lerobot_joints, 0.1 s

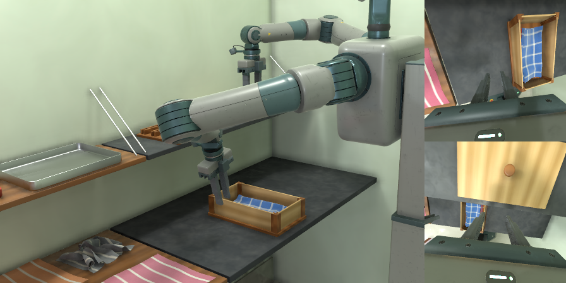R joints 104 32 -98 96 -78 88 -117, 627 -156 417, 0 0 -100, -1 -100 0, 59. L joints 76 57 -104 121 74 -58 66, 478 230 161, 3 -26 -96, -1 -96 26, 30. Torso joints 816. Base. Camera -551 1476 816, 63 -73 -27, -77 -64 -4
{"right_j1.pos": 104.4, "right_j2.pos": 32.4, "right_j3.pos": -98.3, "right_j4.pos": 96.0, "right_j5.pos": -77.9, "right_j6.pos": 88.1, "right_j7.pos": -117.1, "right_grip.pos": 46, "left_j1.pos": 76.4, "left_j2.pos": 57.0, "left_j3.pos": -103.9, "left_j4.pos": 121.4, "left_j5.pos": 74.2, "left_j6.pos": -58.0, "left_j7.pos": 66.4, "left_grip.pos": 24, "t1.pos": 816.2, "forward.pos": 0.0, "left.pos": 0.0, "turn_left.pos": 0.0}

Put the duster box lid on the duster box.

{"right_j1.pos": 102.9, "right_j2.pos": 28.3, "right_j3.pos": -98.6, "right_j4.pos": 81.2, "right_j5.pos": -78.7, "right_j6.pos": 89.1, "right_j7.pos": -127.6, "right_grip.pos": 46, "left_j1.pos": 75.7, "left_j2.pos": 61.7, "left_j3.pos": -104.0, "left_j4.pos": 122.1, "left_j5.pos": 77.4, "left_j6.pos": -55.7, "left_j7.pos": 60.9, "left_grip.pos": 24, "t1.pos": 815.8, "forward.pos": 0.0, "left.pos": 0.0, "turn_left.pos": 0.0}
